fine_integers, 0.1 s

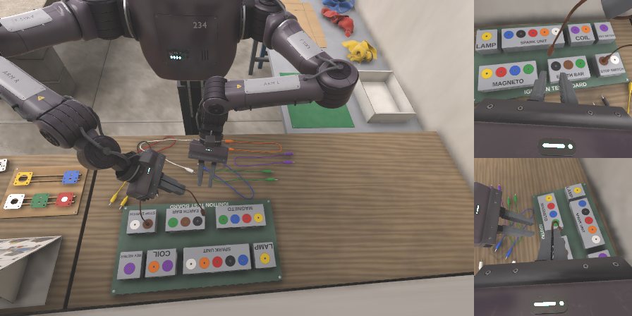R 519 -37 1122, 13 70 -70, 98 -19 0, 2. L 467 29 1041, 69 -16 -70, -22 -98 0, 21. Base. Camera 769 37 1722, -49 12 -87, 9 99 9
51899,-3690,112234,-19433,-16049,-8096,170,46660,2937,104106,28040,-3087,11695,2050,0,0,0

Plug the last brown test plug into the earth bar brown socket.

51812,-3470,112138,-19426,-16049,-8099,0,46673,2950,104095,28042,-3090,11705,2050,-5,5,0
